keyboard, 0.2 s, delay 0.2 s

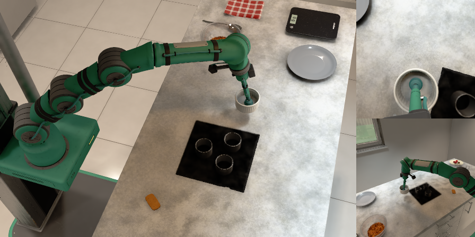R 191 1331 1040, 22 97 3, 13 0 -99, 0. Camera 2320, -5 80 59, 100 6 0

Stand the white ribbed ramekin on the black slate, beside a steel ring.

> a31 r1 s14 e1
